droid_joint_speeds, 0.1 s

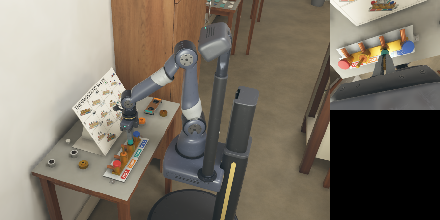R joints -21 14 113 0 52 21, 349 110 108, 0 0 -100, 0 -100 0, 9. Torso joints 485. Base. Camera -205 1280 1218, 25 -77 -59, -95 -32 3

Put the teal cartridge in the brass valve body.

[-0.01, 0.06, 0.03, 0.00, -0.09, 0.01, 1.00, 0.000, 0.000, 0.000, 0.00]
